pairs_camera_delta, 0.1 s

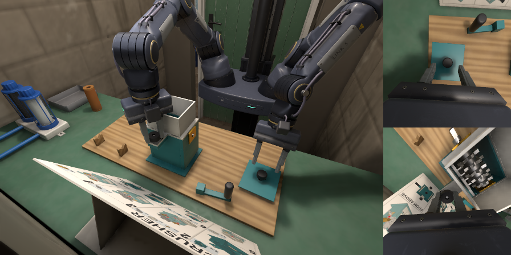R -104 22 502, 2 77 63, 87 -32 36, 30. L 222 109 544, -15 92 37, -86 -30 40, 56. Camera 513, -2 -77 -63

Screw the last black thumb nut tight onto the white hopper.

R: position x=+1 y=+1 z=-1 rotation rx=-0.3 ry=+0.5 rz=+0.0 grip=+15 | L: position x=+0 y=+0 z=+0
